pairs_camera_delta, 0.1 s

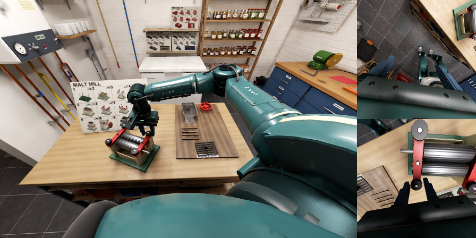R -142 66 561, 0 73 68, -100 -6 6, 35. L -372 142 135, 0 73 68, 85 -36 39, 110. Base. Head -32 43. Camera 565, 0 -73 -68

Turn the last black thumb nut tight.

R: position x=+0 y=+0 z=+0 rotation rx=-0.5 ry=-19.8 rz=-18.4 | L: position x=+0 y=+1 z=+0 | base forward=+0 left=+0 turn_left=+0.0 | head pan=+0.2 tilt=+0.0
